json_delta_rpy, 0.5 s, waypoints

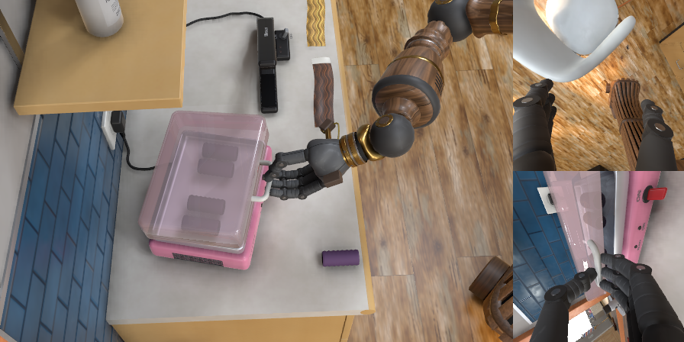R 569 -584 143, 67 -58 -46, -25 41 -88, 4, tips 0 -11 145, 23 10 147, 0 11 147, -23 7 146. L 435 370 275, 0 0 -100, 0 -100 0, 126, tips 0 76 145, 23 -74 147, 0 -74 147, -23 -74 147. Camera 992 -169 1155, -35 -38 -86, -69 73 -4

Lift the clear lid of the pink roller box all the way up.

{"right": {"position": {"x": 21.5, "y": -33.4, "z": 82.9}, "rotation": {"roll": 0.8, "pitch": 1.3, "yaw": -0.9}, "grip": 0.00, "thumb": {"thumb_x": 0.0, "thumb_y": 12.3, "thumb_z": -6.0}, "index": {"index_x": 0.0, "index_y": -8.8, "index_z": -3.2}, "middle": {"middle_x": 0.0, "middle_y": -8.6, "middle_z": -3.0}, "ring": {"ring_x": 0.0, "ring_y": -4.5, "ring_z": -2.3}}, "left": {"position": {"x": 0.6, "y": -0.3, "z": -0.1}}}
